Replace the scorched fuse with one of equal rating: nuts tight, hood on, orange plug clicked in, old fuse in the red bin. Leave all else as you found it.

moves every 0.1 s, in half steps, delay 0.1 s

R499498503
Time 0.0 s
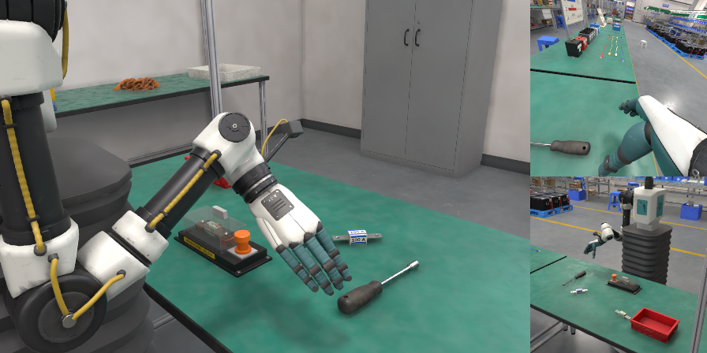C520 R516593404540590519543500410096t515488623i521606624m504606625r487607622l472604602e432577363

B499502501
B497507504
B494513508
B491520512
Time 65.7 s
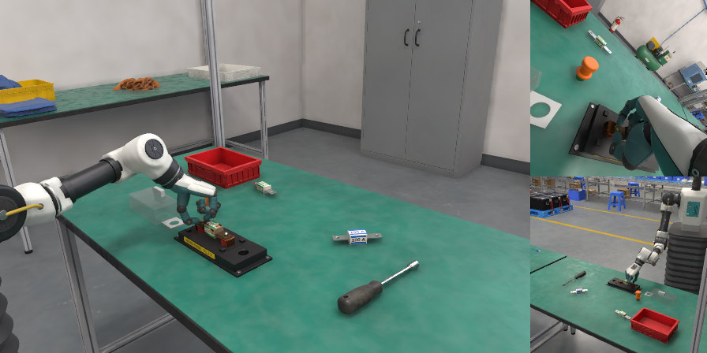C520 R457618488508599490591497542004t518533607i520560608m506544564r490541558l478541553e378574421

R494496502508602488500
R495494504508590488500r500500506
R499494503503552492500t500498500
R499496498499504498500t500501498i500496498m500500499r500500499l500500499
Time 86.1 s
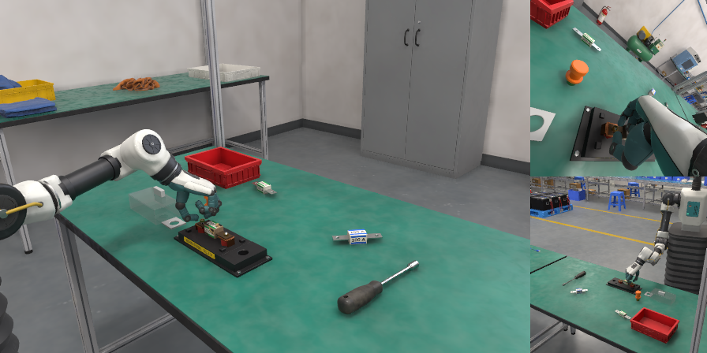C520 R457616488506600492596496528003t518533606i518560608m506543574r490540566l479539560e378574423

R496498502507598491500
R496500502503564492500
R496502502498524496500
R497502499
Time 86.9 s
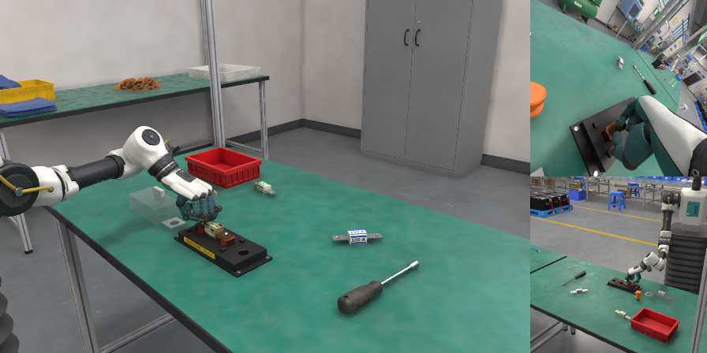C520 R457617488508599492595490472003t518533606i518560608m506543574r490540566l479539560e377569437

Ri501495500
Rt500498500i500499500
Rt500500498i500497498m500500499l500501499
Rt500502498i500496497m500500497r500500497l501500497
Rl501500497
Rt501503499i501495498m500500497r500500497l501500497
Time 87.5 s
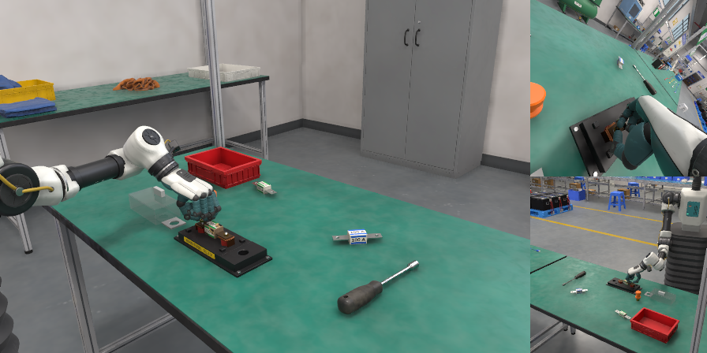C520 R457617488508599492595490472000t518536605i519556608m507543573r490540565l479539559e377569437

R496498500500496500500t501504499m500500497r500500497l501500497
R498498501497460503500m500500497
R500498500494420507500m500500497r500500497l500500498
R500500500493402509500m500500497r500500497l500500498
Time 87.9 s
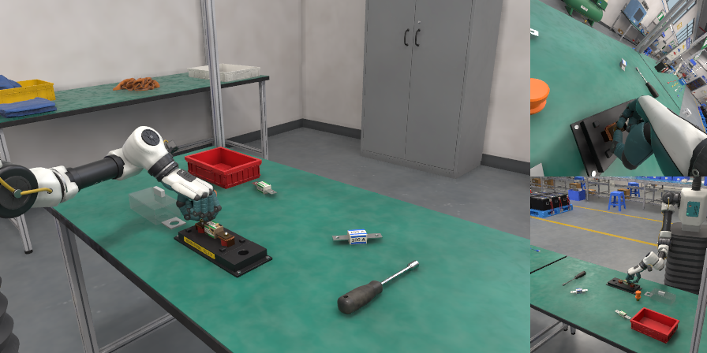C520 R457617488507599492598491484000t518536606i519556608m507543569r490540561l480539555e377570435

R500500500492400508500m500500497
R498500501494400507500t500504498m500500497r500501498l500501498
R498500501492398508500
R496500502492398508500m500501498
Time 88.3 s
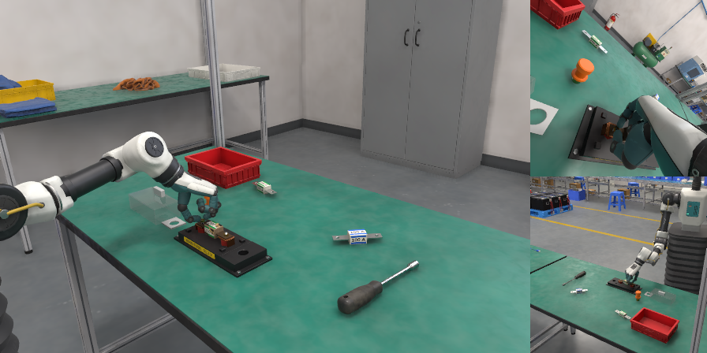C520 R458617489507599492584498554000t518536606i519556608m507544565r490540558l479539553e380574420

R496500502493400509500r499501499l500501499
R496500500493398509500
R496502500493396509500
R494500501493404509500m500501499r500501499l500501499
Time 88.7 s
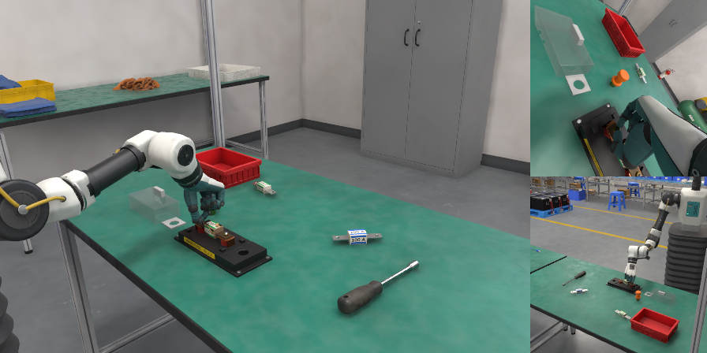C520 R458617489508599492524506597000t517536606i519556608m507544563r490542557l478541551e394570414

R495498498496444506500
R495496498
R496490495500496500500
R496486495
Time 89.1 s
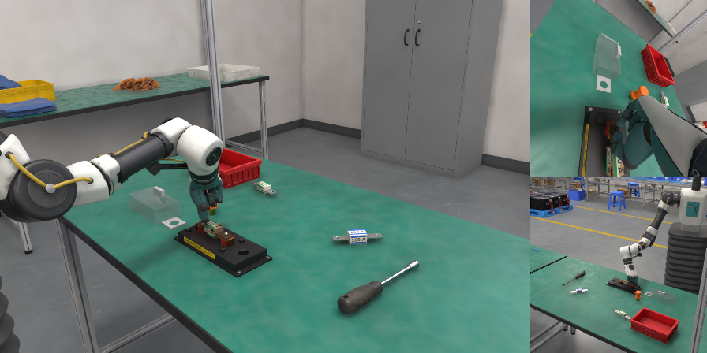C520 R458617490507599492479509597000t517536606i519556608m507545562r490542556l478542551e403565417

R497484497
R499486498t501502500i501497499r500501500
R500490500
Rt500502502i500499502m500498512r500498510l501497509
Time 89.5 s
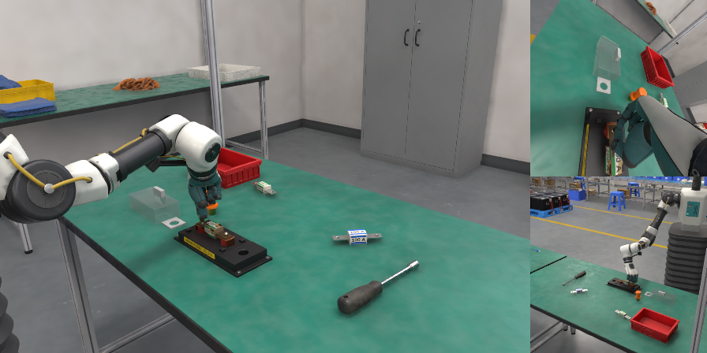C520 R457614489507599492479509597000t518539605i520552606m507545562r490543556l478542550e403565417

Rt499503501i499499501r500497510
hold
Rt500502499i500497498m499500502r500500502
Rm500500498r500501498l500501498
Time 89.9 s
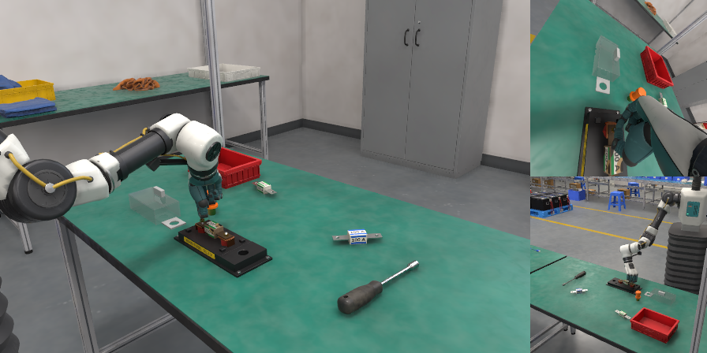C520 R458614489507599492479509597000t517541607i519552608m507543574r490540565l479539559e403565417

Rm500500497r500500497
R497498499r500500498
R497502499t501498499i500502499m499500500r500499500l501500500
R497502499502520499500t500495500i499507500m500500502r500500502l500500502
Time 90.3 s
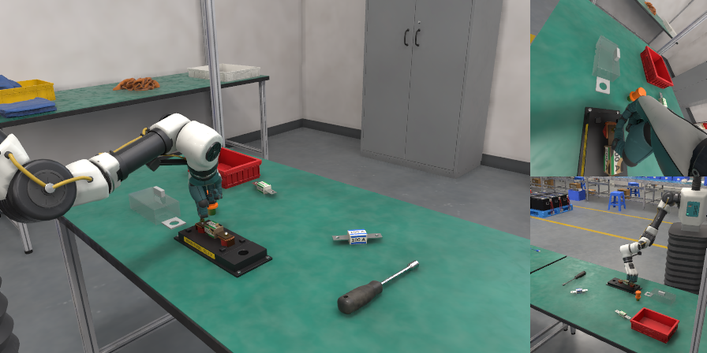C520 R458614489507599492479509597000t517540606i519552608m507543571r490540563l479540557e403565417

R497500497505562496500t500494501i499508500
R496500495508592492500t500495501m500500502r500500502
R494498496507604491500t500497500
R495496498507604491500
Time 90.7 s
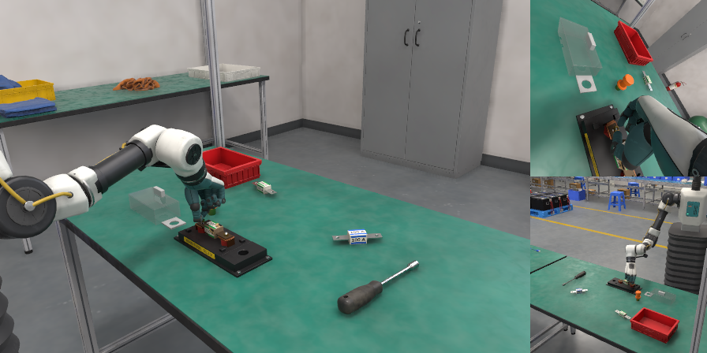C520 R457615489506599492527506596002t517534607i518560608m506543574r490540566l478540559e396569413

R496498500507604491500
R497500499507602491500
R498498501506598489500
R496498502506600489500
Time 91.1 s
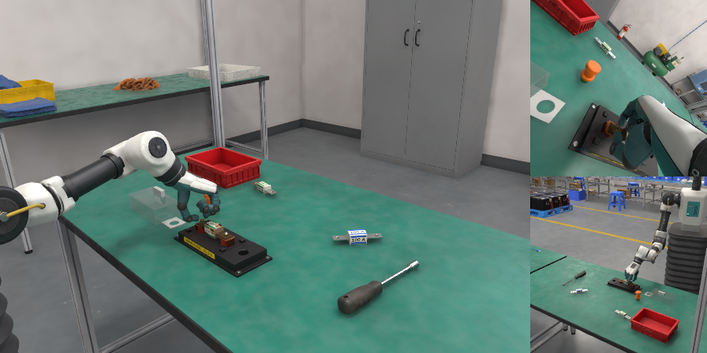C520 R457616488506600493587498550003t517533606i518560608m506543574r490540566l478540559e380574419

R496498502505604491500
R494498501505604491500
R496500502503572492500
R498502501500528496500
